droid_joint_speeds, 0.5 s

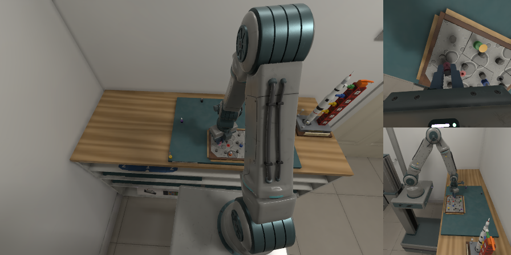R joints -15 32 -5 133 12 16 -31, 417 64 61, 0 1 -100, 50 -87 -1, 14. Torso joints 535. Base. Camera -5 158 756, 57 6 -82, 10 -99 0

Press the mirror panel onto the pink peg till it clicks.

[0.02, 0.07, 0.03, -0.01, 0.01, -0.06, -0.01, 1.00, 0.000, 0.000, 0.000, 0.000]
